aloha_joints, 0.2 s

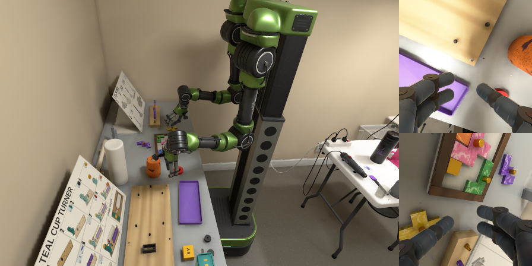R joints -16 -18 120 -14 -104 -17, 414 -155 927, 57 13 -81, 66 53 54, 28, tips 0 -23 146, 12 23 146, -12 22 147. L joints 28 -9 119 42 -107 101, 386 304 962, 0 0 -100, 42 -91 0, 27, tips 0 23 145, 12 -22 147, -12 -21 146. Torso joints 740. Base. Camera 346 1076 1726, -8 -82 -57, -100 5 8
[0.492, -0.163, 2.077, 0.738, -1.866, 1.758, 0.22, 0.000, 0.023, 0.145, 0.012, -0.022, 0.147, -0.012, -0.021, 0.146, -0.286, -0.315, 2.092, -0.243, -1.824, -0.292, 0.22, 0.000, -0.023, 0.146, 0.012, 0.023, 0.146, -0.012, 0.022, 0.147, 0.740, 0.000, 0.000, 0.000]

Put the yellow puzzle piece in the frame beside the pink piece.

[0.492, -0.163, 2.077, 0.738, -1.866, 1.758, 0.22, 0.000, 0.023, 0.145, 0.012, -0.023, 0.146, -0.012, -0.022, 0.146, -0.324, -0.322, 2.073, -0.518, -1.774, -0.621, 0.22, 0.000, -0.023, 0.146, 0.012, 0.022, 0.146, -0.012, 0.021, 0.147, 0.740, 0.000, 0.000, 0.000]
